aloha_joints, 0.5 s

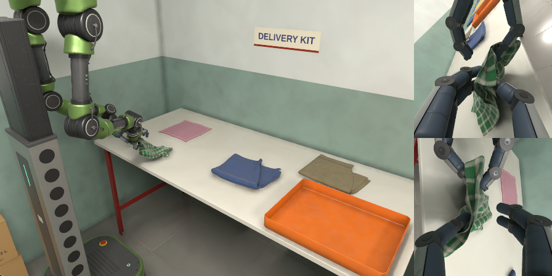R joints -20 -20 100 16 -67 -3, 414 -45 936, 70 42 -58, 64 1 77, 41, tips 0 -29 145, 12 29 146, -12 29 146. L joints -1 -7 77 44 -82 -56, 415 17 932, 37 -88 -30, -64 -1 -77, 0, tips 0 10 146, 12 -8 147, -12 -7 147. Torso joints 842. Base. Camera -529 -1392 1704, 67 61 -43, 67 -75 -2
[-0.020, -0.128, 1.343, 0.761, -1.429, -0.977, 0.00, 0.000, 0.010, 0.146, 0.012, -0.008, 0.147, -0.012, -0.007, 0.147, -0.351, -0.350, 1.738, 0.286, -1.164, -0.051, 0.33, 0.000, -0.029, 0.145, 0.012, 0.029, 0.146, -0.012, 0.029, 0.146, 0.842, 0.000, 0.000, 0.000]

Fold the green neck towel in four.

[-0.018, -0.105, 1.308, 0.761, -1.422, -0.986, 0.00, 0.000, -0.020, 0.128, 0.012, 0.016, 0.134, -0.012, 0.017, 0.135, -0.208, -0.347, 1.713, 0.347, -1.173, -0.244, 0.15, 0.000, -0.020, 0.144, 0.012, 0.021, 0.145, -0.012, 0.020, 0.146, 0.842, 0.000, 0.000, 0.000]
